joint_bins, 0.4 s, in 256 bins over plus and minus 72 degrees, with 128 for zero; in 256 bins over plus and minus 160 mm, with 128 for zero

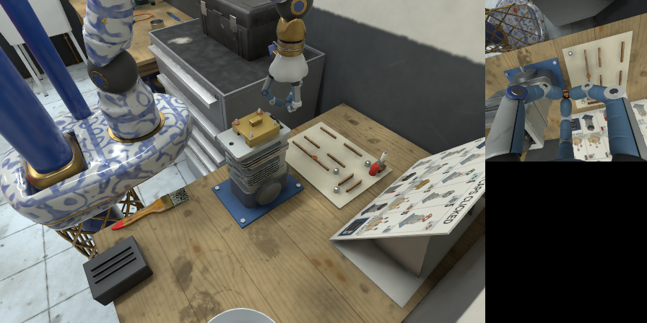R joints 54 20 21 109 -9 52 16, 402 -250 202, 1 0 -100, 72 -70 0, 11, tips 0 -14 132, 12 7 132, -11 6 132. Torso joints 578. Base. Camera -11 -678 622, 36 58 -73, 82 -57 -4

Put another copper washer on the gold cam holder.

143 109 119 130 138 142 128 0 128 128 128 128 127 129 128 128 128 128 128 128 128
